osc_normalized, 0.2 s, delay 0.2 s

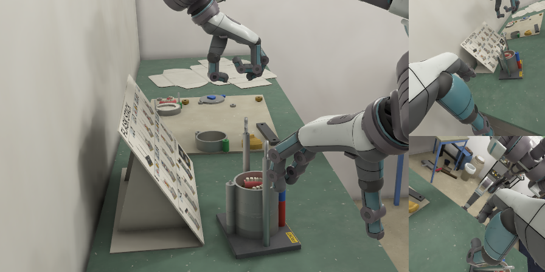R 618 -69 274, 0 3 -100, -99 -12 0, 24, tips 24 27 133, 25 89 135, 8 54 93. L 552 502 262, 3 -23 -97, -66 73 -19, 119, tips 22 14 152, 30 -130 154, 6 -130 154. Base. Camera 734 1163 620, -3 -93 -36, -100 4 -4

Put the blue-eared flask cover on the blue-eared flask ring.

[0.006, -0.169, -0.035, -0.001, -0.002, -0.225, 0.64, 0.000, 0.008, 0.000, -0.003, 0.000, -0.005, 0.006, 0.000, 0.001, 0.000, 0.000, 0.000, 0.000, 0.000, 0.000, -1.00, 0.000, 0.000, 0.000, 0.000, 0.000, 0.000, 0.000, 0.000, 0.000, 0.000, 0.000, 0.000]
